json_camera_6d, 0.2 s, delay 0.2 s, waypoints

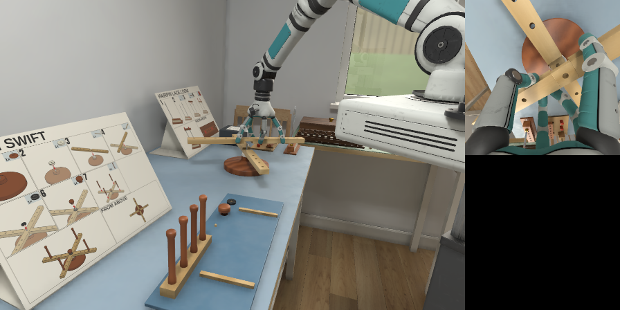R 102 -63 1217, -6 96 28, -20 -28 94, 28, tips 0 -23 147, 89 -29 145, 12 18 146, -12 18 146, -89 -29 145. Camera 428, 4 -95 -31
{"arm": {"position": [0.102, -0.063, 1.217], "rotation": [-0.977, -0.003, -0.212, -0.202, -0.285, 0.937], "gripper": 0.028, "thumb": [0.000, -0.023, 0.147], "index": [0.089, -0.029, 0.145], "middle": [0.012, 0.018, 0.146], "ring": [-0.012, 0.018, 0.146], "little": [-0.089, -0.029, 0.145]}}

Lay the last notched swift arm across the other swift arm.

{"arm": {"position": [0.103, -0.053, 1.221], "rotation": [-0.977, -0.002, -0.211, -0.202, -0.287, 0.937], "gripper": 0.015, "thumb": [0.000, 0.007, 0.127], "index": [0.089, -0.029, 0.145], "middle": [0.011, -0.006, 0.133], "ring": [-0.011, -0.007, 0.134], "little": [-0.089, -0.029, 0.145]}}
